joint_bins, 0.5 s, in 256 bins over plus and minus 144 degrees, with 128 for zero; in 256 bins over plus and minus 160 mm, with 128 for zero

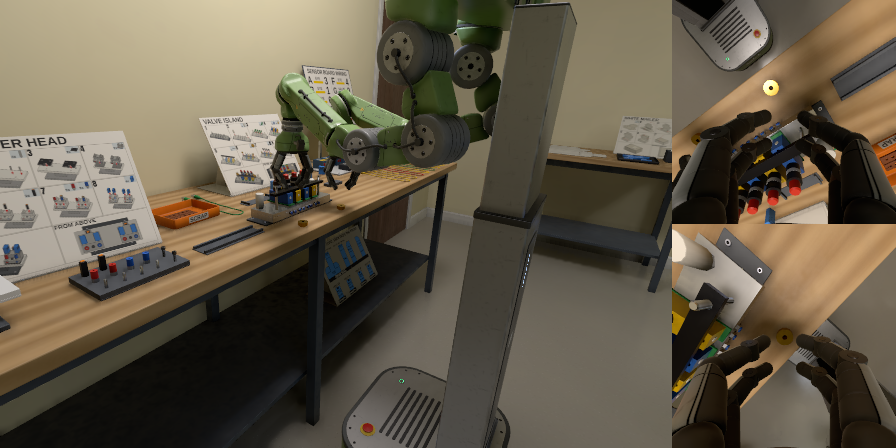R joints -16 -38 96 52 123 144 -82, 422 -102 87, -1 0 -100, -76 -65 1, 28, tips 18 -22 146, 18 22 146, -18 22 146, -18 -22 147. L joints -13 -24 88 55 106 163 -7, 459 112 124, 1 0 -100, 58 81 0, 28, tips 19 22 147, 18 -22 147, -18 -22 147, -18 22 146. Torso joints 721. Base. Camera -240 965 397, 50 -80 -34, -84 -55 4

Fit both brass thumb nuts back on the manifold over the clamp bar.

128 126 129 125 134 120 130 57 128 128 128 128 128 128 128 128 128 128 128 128 127 122 119 141 134 121 163 57 128 128 128 128 128 128 128 128 128 128 128 128 127 128 128 128
